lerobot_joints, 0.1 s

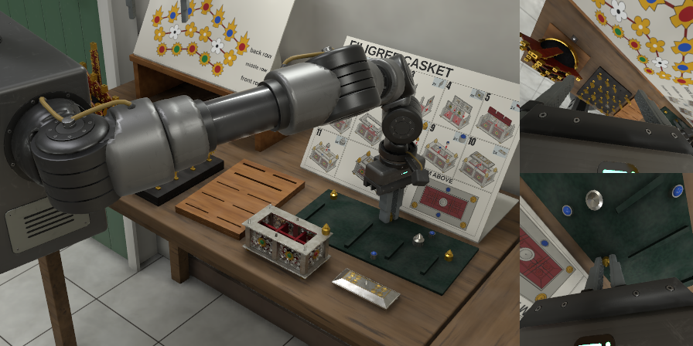R joints 98 16 -128 54 -64 27 48, 667 -280 20, 0 0 -100, -99 11 0, 12. L joints 143 27 -143 96 -62 43 -173, 536 318 287, 0 0 -100, 64 -77 0, 110. Torso joints 621. Base. Camera -223 -975 788, 54 66 -52, 78 -63 1
{"right_j1.pos": 97.6, "right_j2.pos": 15.6, "right_j3.pos": -128.3, "right_j4.pos": 53.8, "right_j5.pos": -63.6, "right_j6.pos": 26.9, "right_j7.pos": 48.3, "right_grip.pos": 11, "left_j1.pos": 143.1, "left_j2.pos": 26.5, "left_j3.pos": -143.1, "left_j4.pos": 95.6, "left_j5.pos": -62.3, "left_j6.pos": 43.4, "left_j7.pos": -172.6, "left_grip.pos": 100, "t1.pos": 620.8, "forward.pos": 0.0, "left.pos": 0.0, "turn_left.pos": 0.0}

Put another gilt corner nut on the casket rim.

{"right_j1.pos": 99.6, "right_j2.pos": 16.0, "right_j3.pos": -127.9, "right_j4.pos": 55.4, "right_j5.pos": -64.9, "right_j6.pos": 27.3, "right_j7.pos": 47.6, "right_grip.pos": 0, "left_j1.pos": 143.1, "left_j2.pos": 26.6, "left_j3.pos": -143.1, "left_j4.pos": 95.7, "left_j5.pos": -62.3, "left_j6.pos": 43.3, "left_j7.pos": -172.6, "left_grip.pos": 100, "t1.pos": 621.0, "forward.pos": 0.0, "left.pos": 0.0, "turn_left.pos": 0.0}
